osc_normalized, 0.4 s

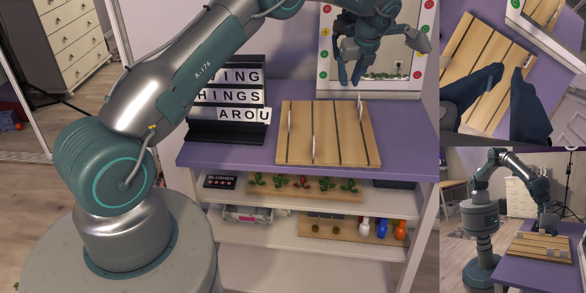R 796 -115 135, 26 24 -93, 66 -75 -1, 18. Camera -179 -437 638, 60 54 -58, 61 -79 -11

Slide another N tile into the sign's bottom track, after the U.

[0.235, -0.082, -0.207, -0.010, -0.003, -0.344, 0.60]
